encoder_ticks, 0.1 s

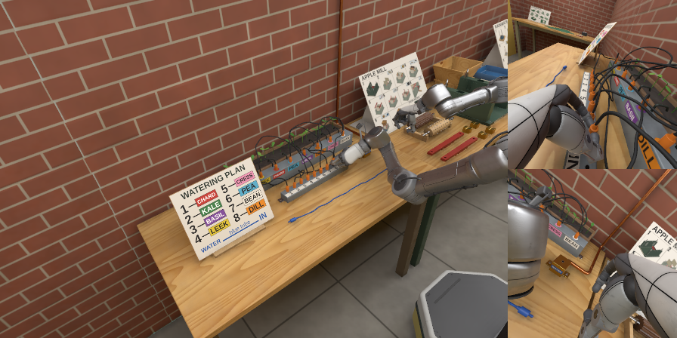R joints 56 40 -66 119 30 -91 84, 622 -77 164, 0 0 -100, 100 -1 0, 18, tips 16 26 122, 17 75 124, 7 47 80, -11 43 71. L joints 40 10 -40 64 -22 -98 162, 766 226 63, 73 19 -66, 29 -96 4, 1, tips 18 -38 122, 19 -63 124, 7 -49 67, -11 -47 60. Torso joints 763. Base. Camera -126 1153 1003, 70 -39 -60, -56 -82 -12
2688,2505,1302,3401,2394,1012,2999,18,16,26,122,17,75,124,7,47,80,-11,43,71,2506,2163,1593,2772,1796,933,3890,1,18,-38,122,19,-63,124,7,-49,67,-11,-47,60,763,0,0,2048

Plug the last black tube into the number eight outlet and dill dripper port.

2688,2505,1302,3401,2394,1012,2999,18,16,26,122,17,75,124,7,47,80,-11,43,72,2505,2161,1592,2764,1795,940,3895,0,25,-61,111,23,-43,113,7,-49,67,-11,-47,60,763,0,0,2048
